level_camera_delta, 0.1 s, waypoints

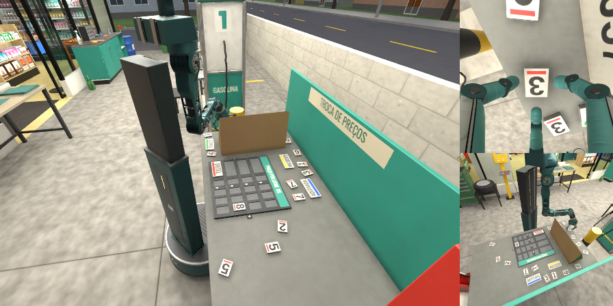R -71 790 1332, 0 100 0, -65 0 -76, 59, tips 0 -37 153, 33 19 152, -33 19 152. Base. Camera 819, -1 60 80, 100 2 0

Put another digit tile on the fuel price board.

R500520500499500500499t500501500i499500500m500500500 B500500500
